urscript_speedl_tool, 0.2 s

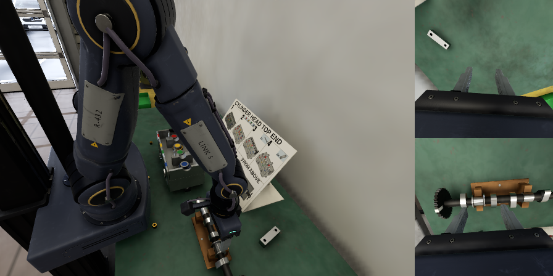R 58 512 271, 0 100 0, -35 0 94, 66. L -129 423 994, 0 100 0, -99 0 16, 46. Base. Camera 629, 3 58 82, 100 -5 0

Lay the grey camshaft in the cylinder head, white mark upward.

speedl(in_tool([0.000, 0.006, 0.082, 0.00, 0.00, 0.00]), a=5) # right
rq_move(103) # right
speedl(in_tool([0.000, 0.000, 0.000, 0.00, 0.00, 0.00]), a=5) # left
rq_move(149) # left
set_base([0.000, 0.000, 0.00])
